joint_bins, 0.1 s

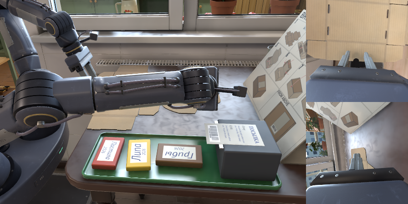R joints -7 60 16 38 24 55 9, 718 59 70, 31 83 -46, 1 -48 -87, 0. L joints 5 -22 29 130 -19 58 29, 297 176 33, 38 1 -93, 2 -100 0, 44. Torso joints 209. Base. Camera 630 -631 410, -12 87 -48, 99 13 -3

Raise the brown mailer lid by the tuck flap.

128 128 128 128 128 128 128 0 128 128 128 128 128 128 128 103 128 128 128 128
